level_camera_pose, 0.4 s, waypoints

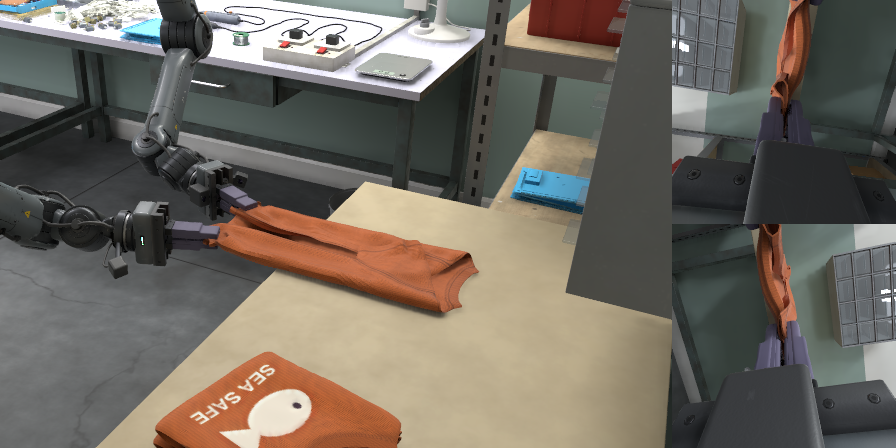R -180 603 1062, 100 2 -3, 2 -100 -1, 8. L -133 603 1168, 69 1 -72, -1 100 0, 8. Base. Camera 1366, 2 47 88, 100 -4 0
R455651515600502497502400499008 L467651542569501428499600500008 B500500500

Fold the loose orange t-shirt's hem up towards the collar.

R446651519600504497504400498008 L459651546569503428497600501008
